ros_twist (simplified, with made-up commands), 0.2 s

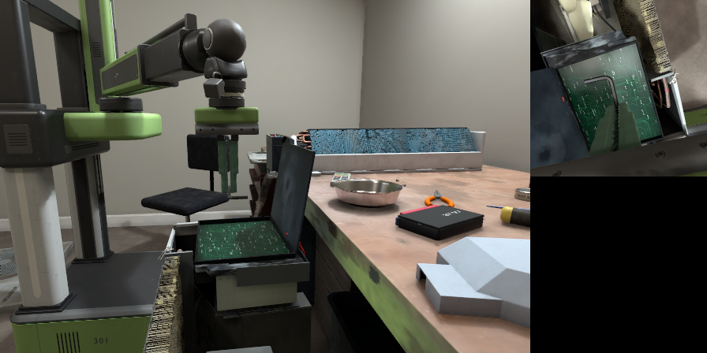R 434 -604 749, 0 0 -100, -100 0 0, 5. Camera 445 -1186 873, 10 98 -18, 100 -10 -1

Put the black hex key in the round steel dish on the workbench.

twist: {linear: {x: 0.001, y: 0.000, z: 0.010}, angular: {x: 0.00, y: 0.00, z: 0.00}}
gripper: {position: 0.000}
